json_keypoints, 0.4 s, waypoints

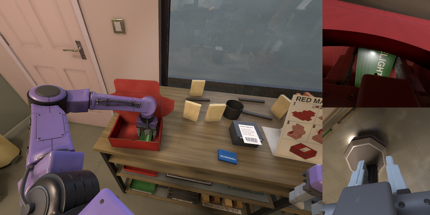R 408 -191 992, 0 0 -100, 0 -100 0, 36. L 438 379 800, -4 7 -100, 50 -86 -8, 73. Base. Head 36 42. Camera 117 49 1402, 60 44 -67, 59 -81 0
{"right": {"points": [407.5, -191.0, 1111.9, 407.5, -162.8, 992.0, 407.6, -218.4, 991.8]}, "left": {"points": [443.1, 370.3, 920.0, 461.3, 339.1, 796.5, 414.9, 419.1, 804.4]}, "base": [0.0, 0.0, 0.000], "head": [0.629, 0.732]}

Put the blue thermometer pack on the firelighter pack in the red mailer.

{"right": {"points": [407.8, -190.9, 1111.8, 407.8, -162.7, 991.9, 407.9, -218.3, 991.7]}, "left": {"points": [442.6, 368.9, 981.0, 458.9, 335.8, 857.8, 418.3, 418.9, 865.0]}}
